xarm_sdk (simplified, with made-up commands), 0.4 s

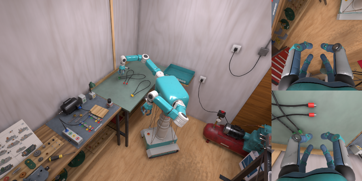R 484 -537 1038, 15 1 -99, 95 29 15, 34, tips 0 -24 123, 24 0 123, 0 24 123, -24 0 123. L 404 292 1154, 24 0 -97, -68 -71 -18, 34, tips 0 23 123, 24 0 123, 0 -24 123, -24 0 123. Base. Camera 746 1171 2226, -20 -73 -65, -97 24 4
right.set_servo_cartesian([483.9, -537.2, 1038.4, 171.4, 1.9, 106.7])
right.set_gripper_position(231)
right.move_thumb(0.0, -23.8, 123.3)
right.move_index(23.9, 0.0, 123.1)
right.move_middle(0.0, 23.8, 123.1)
right.move_ring(-23.8, 0.0, 122.7)
left.set_servo_cartesian([403.6, 292.2, 1154.2, -169.7, -9.8, -45.8])
left.set_gripper_position(228)
left.move_thumb(0.0, 23.4, 123.1)
left.move_index(23.5, 0.0, 123.0)
left.move_middle(0.0, -23.8, 123.1)
left.move_ring(-23.6, 0.0, 123.3)
base.move(0.0, 0.0, 0.0)

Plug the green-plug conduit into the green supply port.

right.set_servo_cartesian([507.5, -617.6, 996.7, 173.9, 3.9, 127.4])
right.set_gripper_position(229)
right.move_index(24.0, 0.0, 123.0)
right.move_middle(0.0, 23.6, 123.1)
right.move_ring(-23.9, 0.0, 123.2)
left.set_servo_cartesian([404.0, 292.0, 1154.0, -169.7, -9.7, -45.8])
left.set_gripper_position(226)
left.move_thumb(0.0, 22.7, 123.1)
left.move_index(23.0, 0.0, 123.1)
left.move_middle(0.0, -23.2, 123.1)
left.move_ring(-23.2, 0.0, 123.5)
